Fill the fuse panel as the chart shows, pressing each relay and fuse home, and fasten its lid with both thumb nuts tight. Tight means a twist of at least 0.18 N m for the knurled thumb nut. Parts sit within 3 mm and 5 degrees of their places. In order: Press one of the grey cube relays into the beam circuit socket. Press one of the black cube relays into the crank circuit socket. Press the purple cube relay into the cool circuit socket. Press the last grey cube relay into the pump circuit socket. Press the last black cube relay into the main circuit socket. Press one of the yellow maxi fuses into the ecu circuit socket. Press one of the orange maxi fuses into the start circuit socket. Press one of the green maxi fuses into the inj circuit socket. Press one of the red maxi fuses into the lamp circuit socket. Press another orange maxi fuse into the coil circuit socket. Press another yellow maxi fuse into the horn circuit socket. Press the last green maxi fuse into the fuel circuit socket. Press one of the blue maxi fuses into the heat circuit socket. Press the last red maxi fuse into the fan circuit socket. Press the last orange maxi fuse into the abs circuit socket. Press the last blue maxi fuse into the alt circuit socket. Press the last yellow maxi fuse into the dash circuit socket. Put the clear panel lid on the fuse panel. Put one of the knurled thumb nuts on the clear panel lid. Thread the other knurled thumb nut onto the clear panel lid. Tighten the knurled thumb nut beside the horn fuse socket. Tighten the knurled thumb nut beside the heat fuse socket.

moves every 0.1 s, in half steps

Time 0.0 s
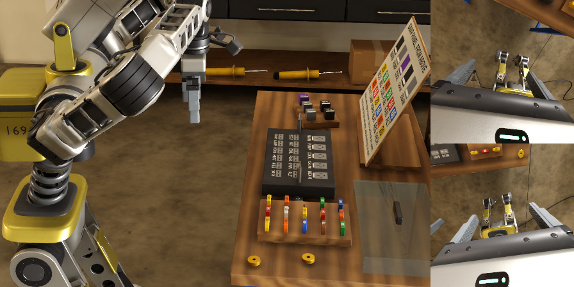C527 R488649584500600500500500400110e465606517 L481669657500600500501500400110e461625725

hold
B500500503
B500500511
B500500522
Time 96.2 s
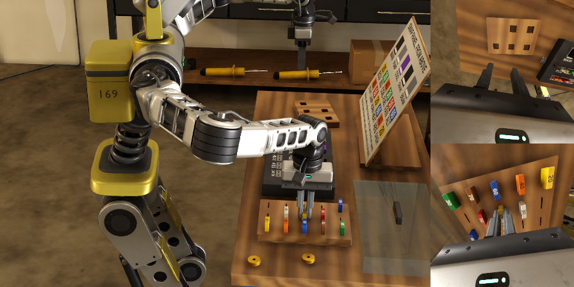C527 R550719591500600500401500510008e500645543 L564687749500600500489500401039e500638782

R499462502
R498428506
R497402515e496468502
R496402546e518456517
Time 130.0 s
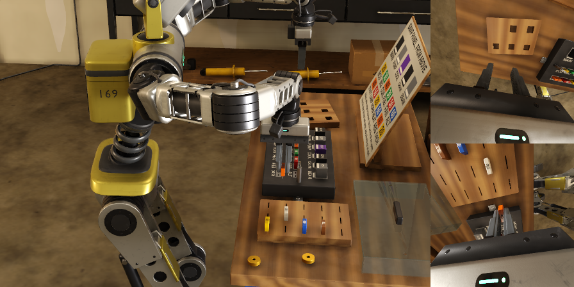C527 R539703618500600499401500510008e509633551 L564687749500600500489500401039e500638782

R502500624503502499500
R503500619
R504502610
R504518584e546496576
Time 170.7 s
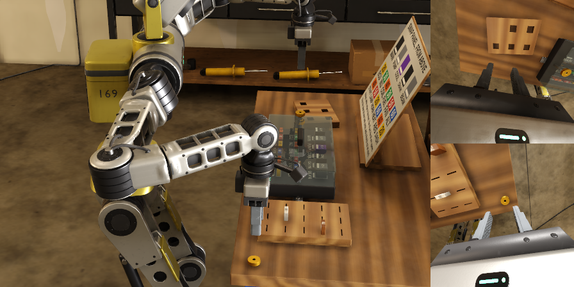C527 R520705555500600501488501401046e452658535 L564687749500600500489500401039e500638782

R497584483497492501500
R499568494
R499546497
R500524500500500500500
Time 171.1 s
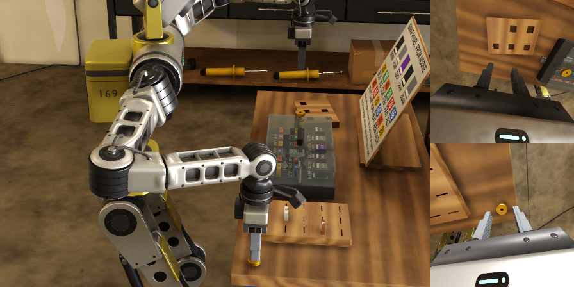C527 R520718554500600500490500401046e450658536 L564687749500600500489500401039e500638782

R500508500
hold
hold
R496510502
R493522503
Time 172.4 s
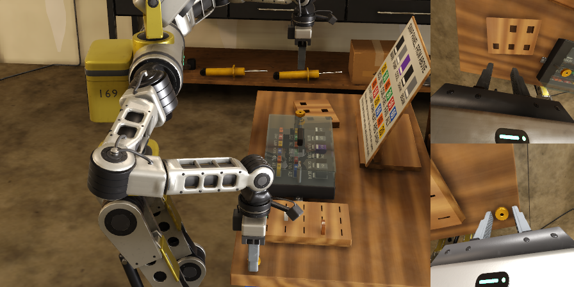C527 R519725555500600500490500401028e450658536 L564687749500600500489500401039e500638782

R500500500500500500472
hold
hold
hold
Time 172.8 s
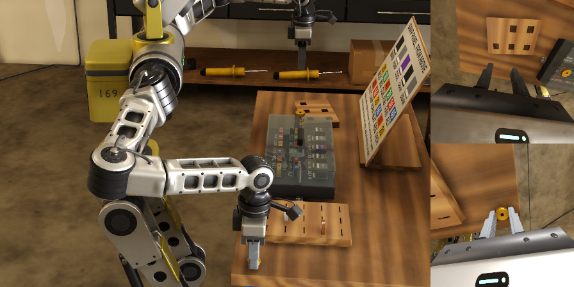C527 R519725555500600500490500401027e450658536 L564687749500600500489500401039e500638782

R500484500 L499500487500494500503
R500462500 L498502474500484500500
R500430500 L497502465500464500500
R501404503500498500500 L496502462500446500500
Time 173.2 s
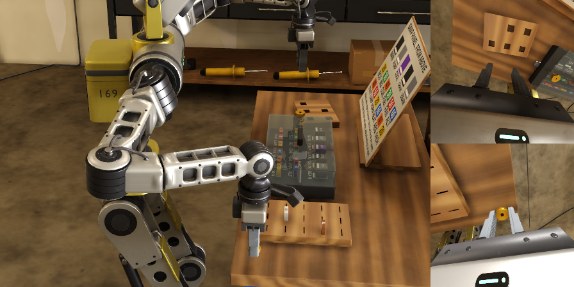C527 R519717554500600500490500401027e449659536 L563687744500600500503500400042e502638781

R508392520500488500500e524500497 L495502461500434500500
R517396540499476502500 L495502461500428500500
R530422570499466502500 L496502462500424500500e513486487
R543454598502460501500 L498502460500424500500
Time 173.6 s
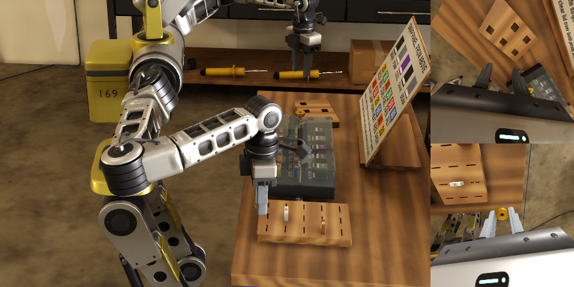C527 R524695566500600499509499400027e458656535 L562688734500600501558500419042e505636779

R551480612502458501500 L496502459498424499500
R552494618500458500500 L495502461498426499500
R552500621500458500500 L496502462500426500500
R552500621503458499500e623448538 L498502460500424500500
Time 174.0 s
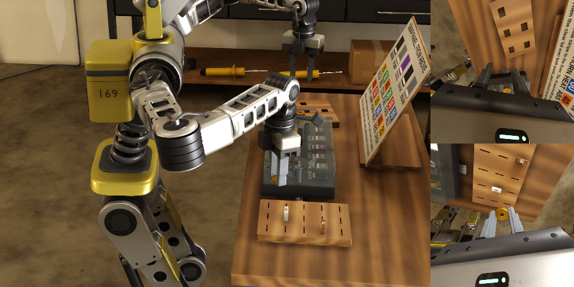C527 R535694590499600499539499408027e483645537 L561688726500600500592500461042e508634776

R552500621503458499500e622448554 L495502461500424500500
R552500621501460498500e619456566 L495500461500424500500e515484481
R552500618501460498500e611466575 L495502461498426499500e513482480
R548502608503462499500e594476579 L496502462498426499500
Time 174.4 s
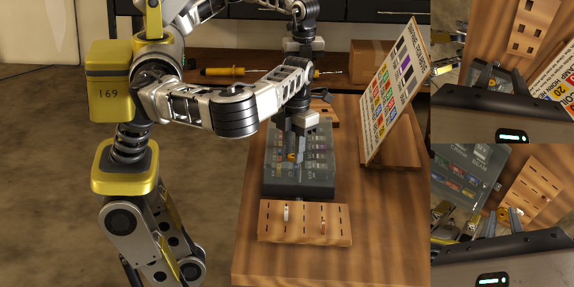C527 R544694612500600499562499421027e508635550 L560688718500600500600500509042e512631771

R538512587503472499500 L495502461500424500500
R529522562501484498500 L495502461500424500500
R517530533 L496502459500426500500
R507532512500498500500 L498502460500426500500
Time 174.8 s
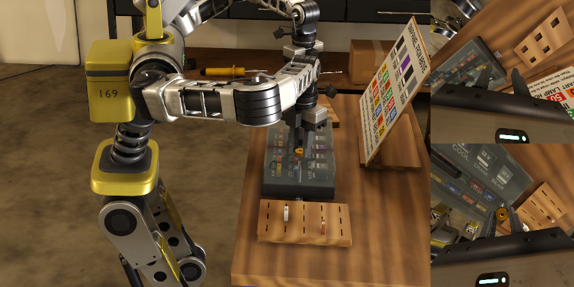C527 R550698626500600499572500431027e520635561 L559689710500600500580500560042e516629767

R501522503 L496506462500424500500
L495510461498426499500
R500500500 L494520458498434499500e517488471
L495530456500446500500e522494467
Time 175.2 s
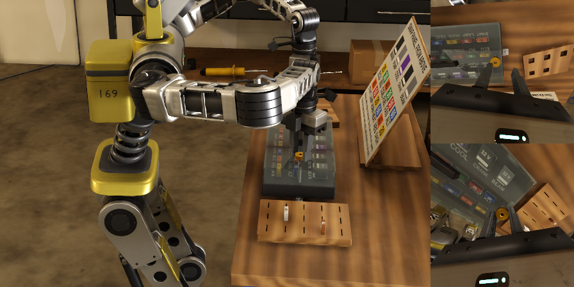C527 R550700626500600499572500431027e520636562 L558692700500600500534500594042e519627761

L498536467500468500500
L499538483500488500500
L499524494
hold
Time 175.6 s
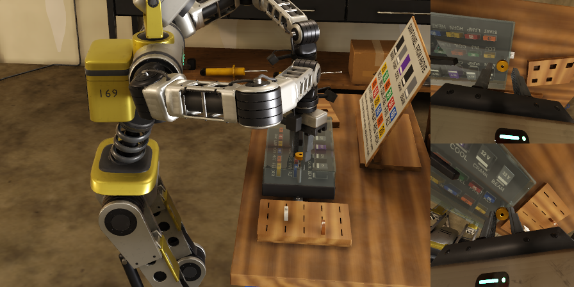C527 R550700626500600499572500431027e520636562 L558698696500600500524500597042e523629757

L500500500
hold
R500500500
R498502499
R498506499
R498508499
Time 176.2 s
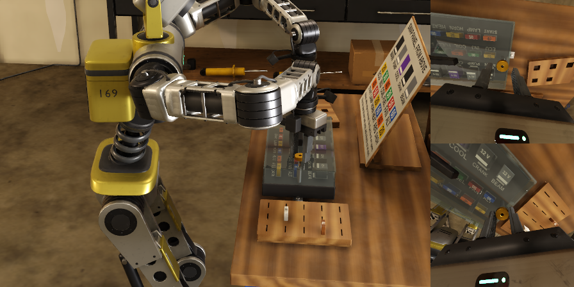C527 R550701626500600499572500431027e520636562 L558698696500600500525500597042e522629757

R500510500
R501510498
R500510500
R500510500
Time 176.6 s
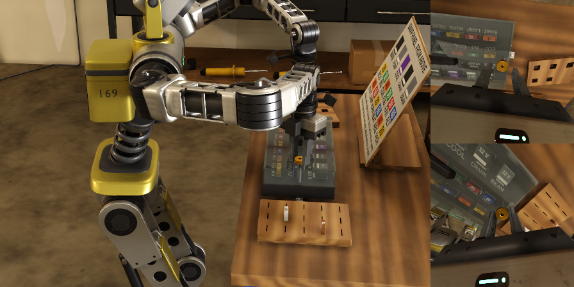C527 R550703626500600500572500431027e521637561 L558698696500600500525500597042e522629757

R500510500
hold
hold
R500504500500500500500 L500510500
L500520500
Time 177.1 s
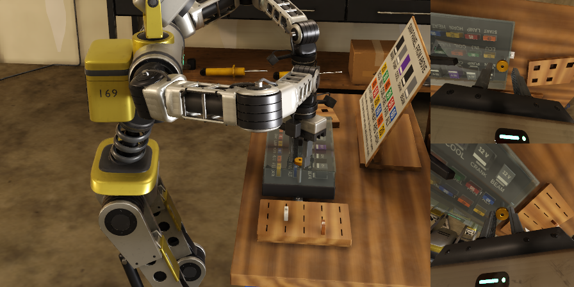C527 R550704626500600500572500431027e521638561 L558699696500600500525500597042e523629757

L500524500
L500522500
L500516500
L500508500
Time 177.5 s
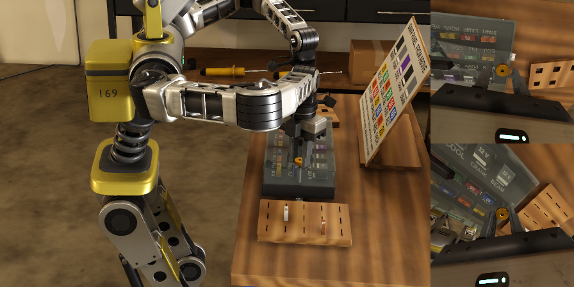C527 R550704626500600500572500431027e521638561 L558703697500600500525500597042e523631757

hold
L500502500500500500460
L500500500500500500460
L500500500500500500473
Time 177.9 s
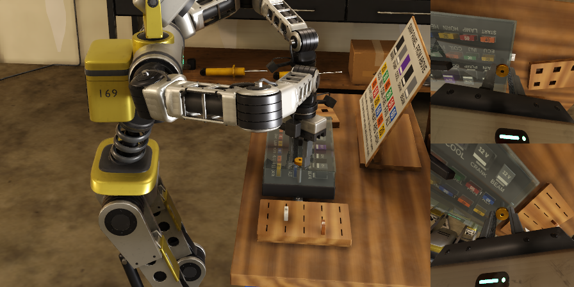C527 R550704626500600500572500431027e521638561 L558704697500600500525500597025e523632757

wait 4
L501502498
R500504500500506500500 L501502498500504500500
R500504500500544500500 L501504498500528500500
R500504500500584500500e498494499 L501504498500556500500
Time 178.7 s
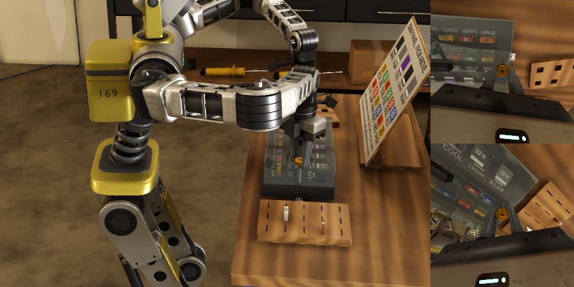C527 R550704626500600500569500427027e521638561 L558704697500600500528500596025e523632757

R500504500500604500500 L501504498500570500500
R500504500500608500500 L501504498500572500500
R500504500500610500500e499494502 L501502498499572502500e502504501
R500504500500610500500 L501502498499572502500
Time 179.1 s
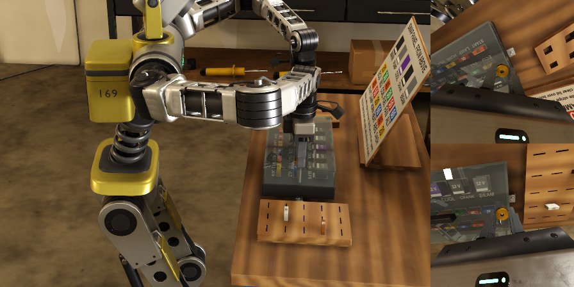C527 R550704626500600500490500400027e521636562 L558704697500600500575500566025e524633758

R501504498500608500500 L501502498500572500500
R501504498500608500500e498494499 L501502498500572500500
R501504498501610498500 L501502498500572500500
R501504498500610500500e499490502 L501502498500572500500
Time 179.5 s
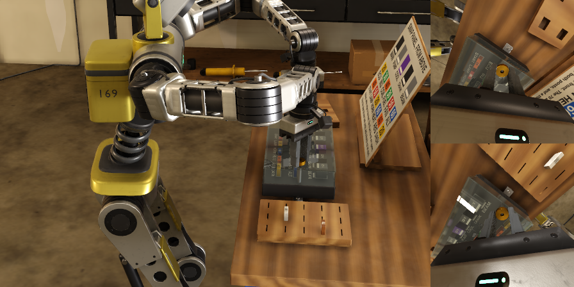C527 R550704626500600500422500437027e521635562 L558704697500600500598500520025e524635758

R501504498500608500500 L501502498500572500500
R499504497500608500500 L501502498500572500500
R499504497500608500500 L501502498499572502500e500502500
R499504497500610500500e499490502 L501502498500572500500
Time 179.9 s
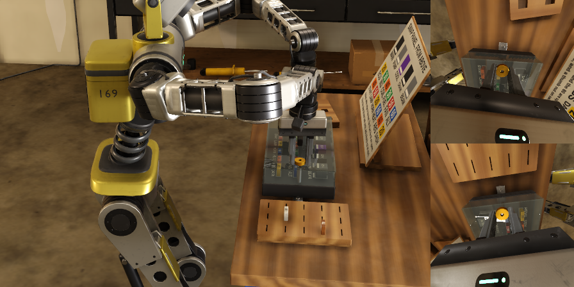C527 R550704626500600500400500501027e520634563 L558704697500600500597500474025e524636758

R499504497500610500500 L501502498500572500500
R499504497500608500500 L501502498500572500500
R498504499500608500500e499490504 L501502498500572500500
R498504499500610500500 L501502498500572500500
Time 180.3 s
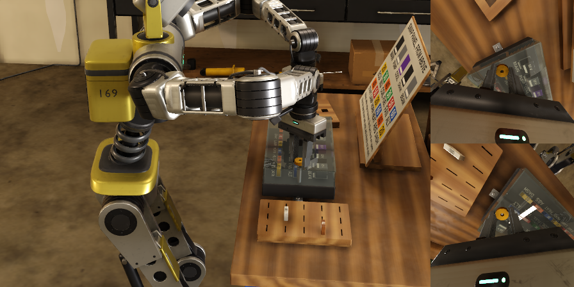C527 R550704626500600500438500579027e520631563 L558704697500600500565500424025e524637759

R498504499500610500500 L501502498500572500500
R498504499500608500500 L501502498500572500500
R498504499500608500500e499488504 L500502500500572500500
R498504499500610500500 L500502500500572500500
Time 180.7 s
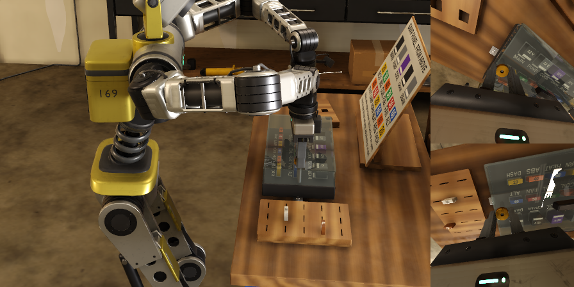C527 R550704626500600500513500599027e520629564 L558704697500600500518500402025e524638759

R498504499502610501500 L500502500500570500500
R498504499502608501500e500490507 L500502500500570500500
R498504499500608500500 L500502500500572500500
R498504499500608500500 L500502500500572500500e500500500
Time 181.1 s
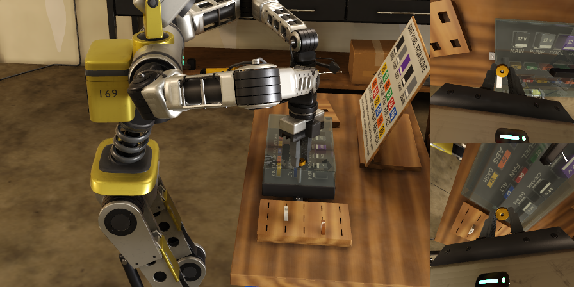C527 R550704626500600500580500560027e520627565 L558704697500600500466500406025e524640759

R498504499502608501500 L500502500502570501500
R498504499502602501500 L500502500500566500500
R500504500500566500500 L500502500500542500500
hold
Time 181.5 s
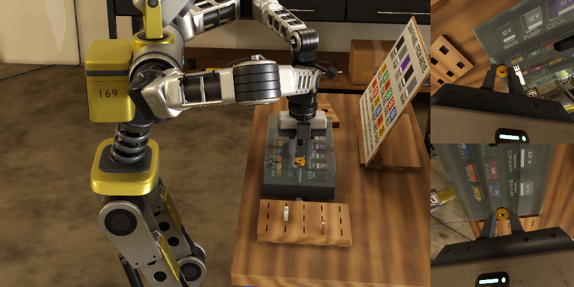C527 R550704626500600500600500497027e520625565 L558704697500600500429500429025e524640759

hold
hold
R500500500
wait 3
R500500500500500500510 L500502500500500500512
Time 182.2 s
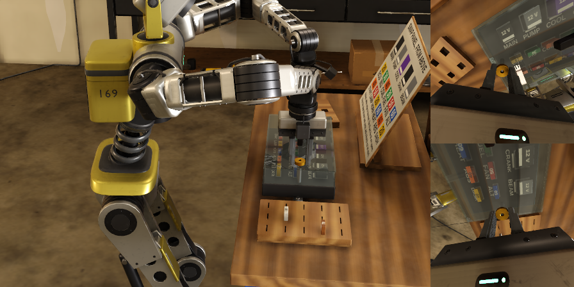C527 R550704626500600500600500496030e520625565 L558704697500600500428500430025e524640759

hold
hold
hold
hold
hold
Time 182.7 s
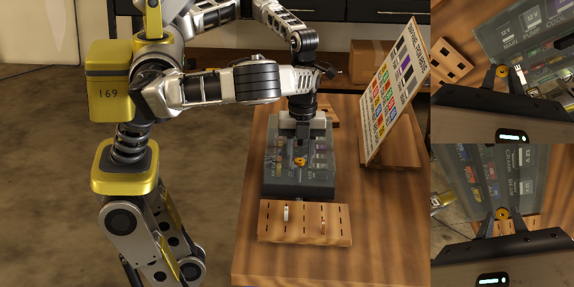C527 R550704626500600500600500496037e520625565 L558704697500600500428500431036e524640759

hold
hold
R500500500500486500500 L500500500500484500500
R500502500500450500500 L500498500500444500500
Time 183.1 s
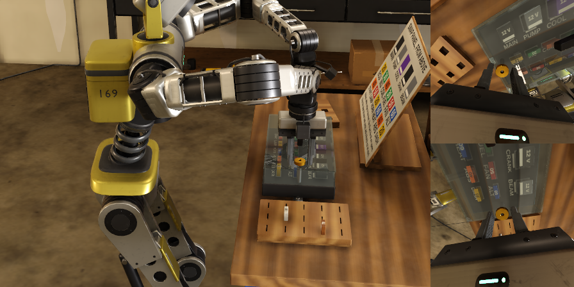C527 R550704626500600500600500499037e520625565 L558704697500600500431500427037e524640759

R500504500500418500500 L500498500500408500500
R500502500500404500500 L500500500500396500500
R500500500500402500500 L500500500500394500500e501488496
R500500500500402500500 L500498500500394500500
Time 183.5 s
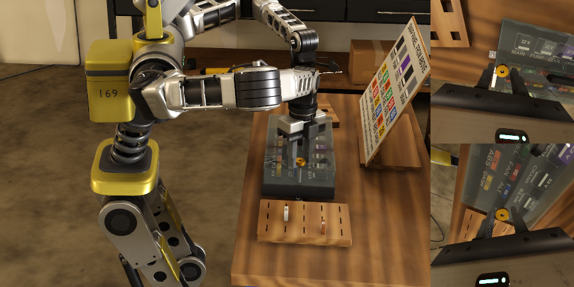C527 R550705626500600500579500561037e520628564 L558704697500600500496500400037e524639759

R500500500500404500500e502504501 L501498498500394500500
R500500500500404500500 L500500500500394500500
R500498500500402500500 L500500500500394500500
R500500500500402500500 L500500500500394500500
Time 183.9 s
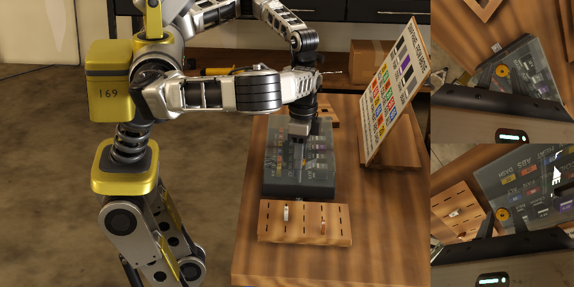C527 R550704626499600500520500598037e520630563 L558704696500600500568500427037e524638759

R500498500500404500500 L500500500500394500500e499488497
R500500500500404500500 L500500500500394500500
R500500500501402498500e498502496 L500498500500394500500
R500500500500402500500 L500500500500394500500
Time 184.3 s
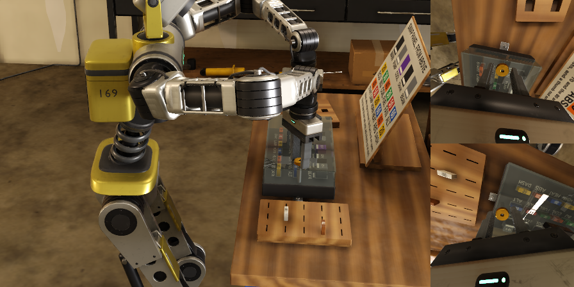C527 R550704626500600500458500591037e520632563 L558704696500600500599500486037e524636758

R500498500498402499500 L500500500500394500500
R500500500500404500500 L500500500500394500500
R500500500500404500500 L500500500500392500500e499484494
R500500500500402500500 L500500500500394500500
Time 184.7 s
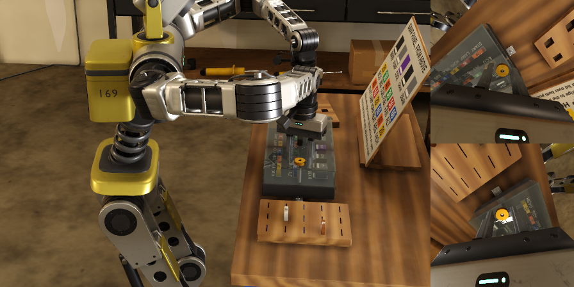C527 R550704626500600500406500533037e520634562 L558704696500600500573500568037e524634758

R500500500500402500500e499504497 L500500500500394500500
R500502500500404500500 L500500500500394500500
R500500500500404500500 L500500500501394498500
R500500500500402500500e502506501 L500500500500394500500
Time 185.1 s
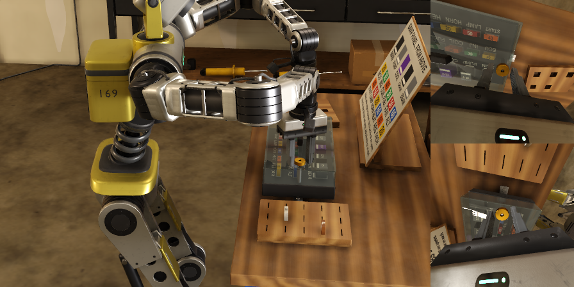C527 R550704626500600500407500462037e520635562 L558704696500600500504500600037e523632757

R500500500500402500500 L500500500500394500500
R500500500500404500500 L500500500500394500500
R500500500500418500500e500502500 L500500500500410500500e500486493
R500500500500454500500 L500500500500450500500
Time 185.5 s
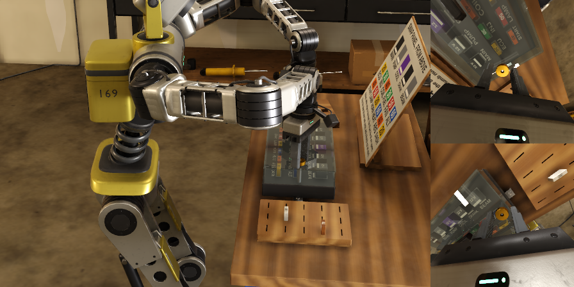C527 R550704626500600500452500412037e520636562 L558704696500600500435500576037e523629756

R500500500
hold
R501500498500500500463 L500500500500500500463
R500500500
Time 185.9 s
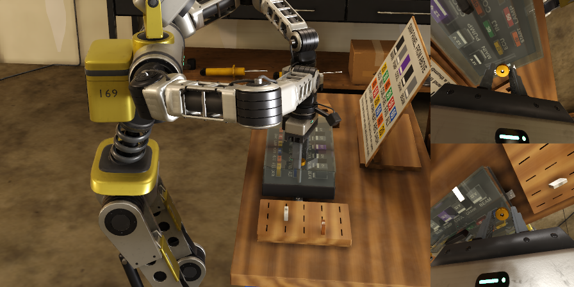C527 R550704626500600500458500409028e520636562 L558704697500600500430500571025e523629756

R500500500
hold
R498500499500516500500 L500500500500518500500
R498500499500554500500 L500500500500558500500
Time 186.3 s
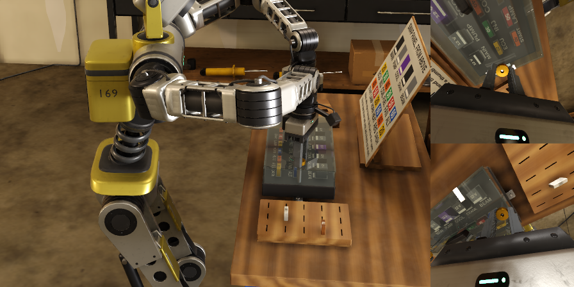C527 R550704626500600500457500410025e520636562 L558704697500600500431500572025e523629756

R498500499500584500500 L500500500500590500500
R498500499500596500500e499492502 L500500500500604500500
R498500499500598500500 L500500500500606500500
R500500500500600500500 L500500500500608500500
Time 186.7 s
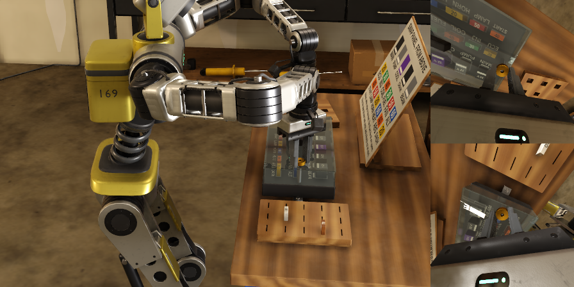C527 R550704626500600500409500458025e520635562 L558704697500600500499500600025e523632758

R500500500500600500500e501490503 L500500500500608500500e501508503
R500500500500600500500 L500500500500608500500
R500500500500598500500 L501500498500606500500
R500500500500598500500 L501500498500606500500
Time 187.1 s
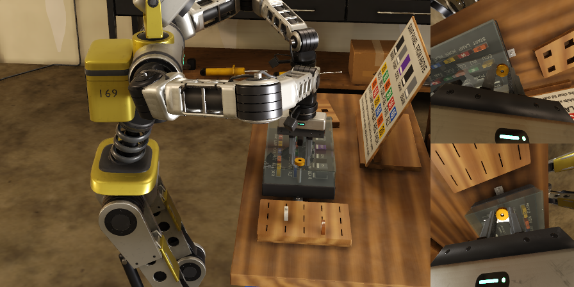C527 R550704626500600500404500530025e520634562 L558704697500600500571500571025e524634758

R500500500500598500500e499490502 L501500498500606500500e500504500
R500500500502598501500 L501500498500608500500
R500500500500598500500 L501500498500608500500
R500500500500598500500e499490502 L501500498500606500500
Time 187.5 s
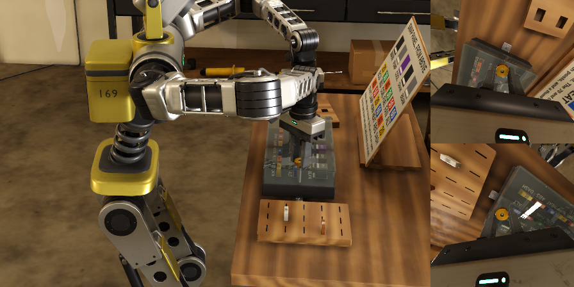C527 R550704626500600500448500586025e520632563 L558704697500600500600500500025e524636759

R500500500500598500500 L500500500500606500500
R500502500500598500500 L501500498500608500500
R500502500501598498500e497490501 L501500498500608500500e500504500
R500502500500598500500 L501500498500608500500
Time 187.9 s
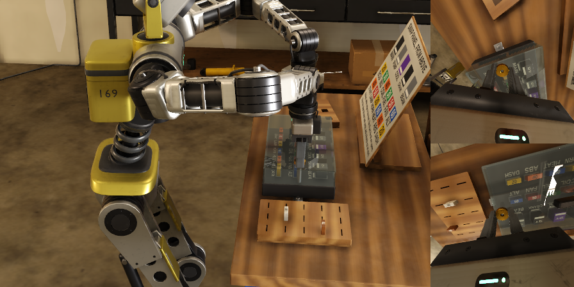C527 R550704626500600500518500598025e520630564 L558704697500600500570500429025e524638759

R500502500500598500500 L500500500500606500500
R500502500500600500500 L500500500500606500500
R500502500502600501500e497488501 L500500500500608500500
R500502500500598500500 L500500500500608500500
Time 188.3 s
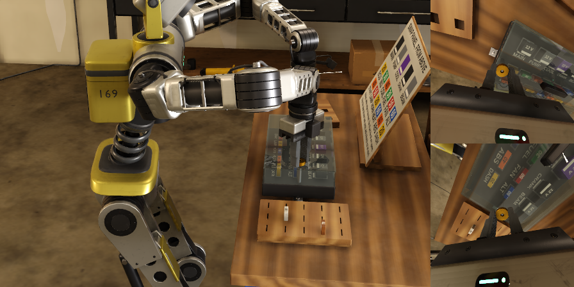C527 R550704626500600500579500561025e520628564 L558704697500600500499500400025e524640759

R498502499500598500500 L500500500500606500500e500500500
R498502499500598500500 L500500500500606500500
R498502499500582500500 L500500500500590500500
R498502499500546500500 L500500500500550500500
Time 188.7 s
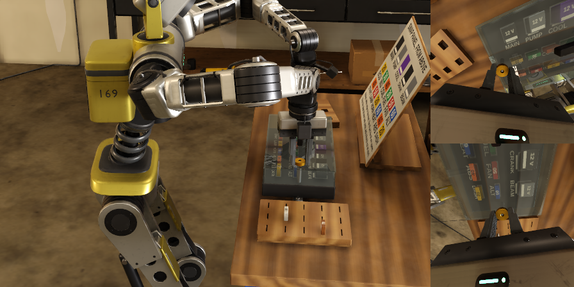C527 R550704626500600500600500498025e520626565 L558704697500600500431500427025e524640759

L500500500500516500500
hold
hold
R498502499500500500512 L500500500500500500512
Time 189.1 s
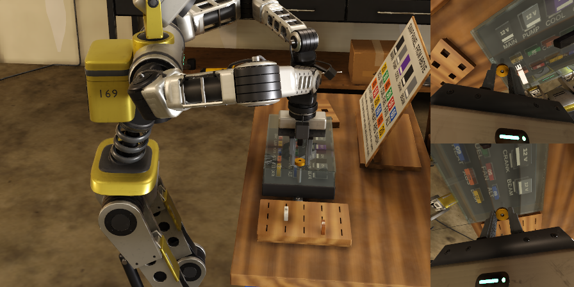C527 R550704626500600500600500491025e520626565 L558704697500600500426500432025e524641760

hold
hold
hold
R502498501500482500500 L500500500500484500500
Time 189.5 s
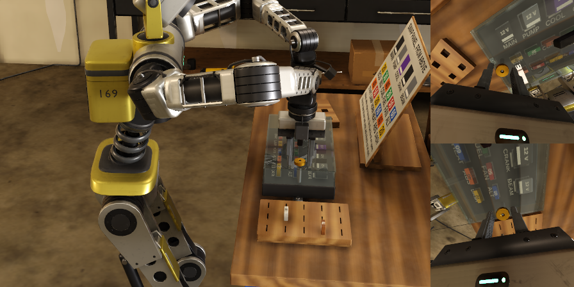C527 R550705626500600500600500492037e520626565 L558704697500600500427500432037e524641759

R502498501500442500500e500500500 L500500500500444500500
R501500498500410500500 L500500500500410500500
R501500498500396500500 L500500500500396500500e501488496
R500500500500394500500 L500500500500394500500
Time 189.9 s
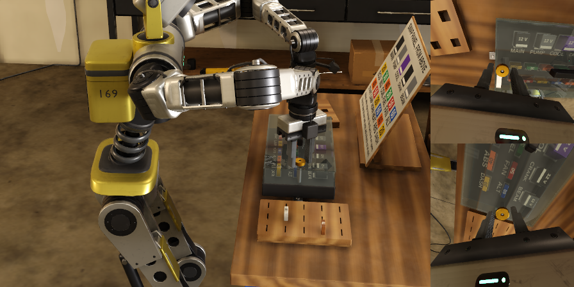C527 R550704626500600500584500554037e520628564 L558704697500600500483500401037e524639759

R500500500500394500500 L501500498500394500500
R500500500500394500500e501508498 L500502500500394500500
R500500500500394500500 L500500500500394500500
R500500500500394500500 L500498500500394500500
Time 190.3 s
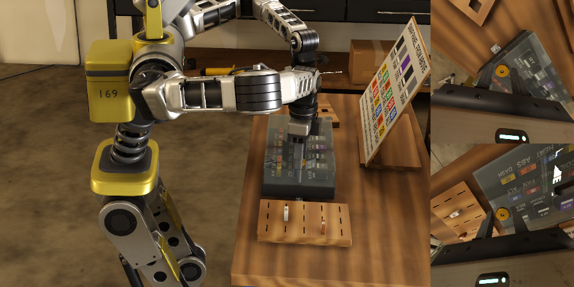C527 R550704626500600500531500595037e520630564 L558704697500600500549500413037e524638759

R500500500500394500500 L500500500500394500500e499488497
R500500500501394498500 L500500500500394500500
R500500500500394500500e499504497 L500500500500392500500
R500500500500394500500 L500500500500392500500
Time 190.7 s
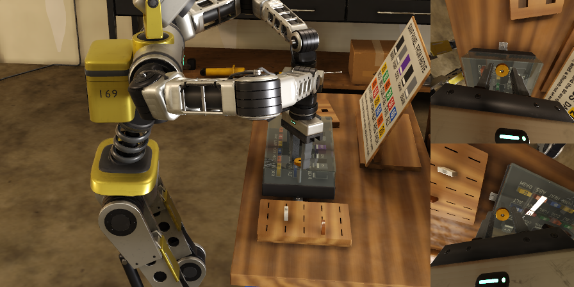C527 R550704626500600500446500584037e520632563 L558704696499600500599500484037e524636758

R500500500500394500500 L500500500500394500500
R500500500500394500500 L500500500501394498500
R500500500500394500500e501504498 L500500500501394498500e499488497
R500500500500394500500 L500500500500394500500
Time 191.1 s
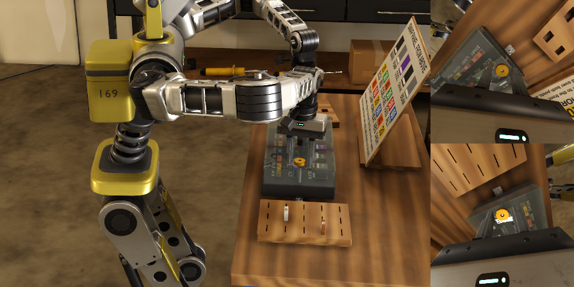C527 R550704626500600500402500521037e520634562 L558704697500600500581500558037e524635758

R500500500500394500500 L500500500500394500500
R500502500500394500500 L500500500500394500500
R500500500500394500500e498502499 L500500500500394500500e499488497
R500500500500394500500 L500500500500394500500
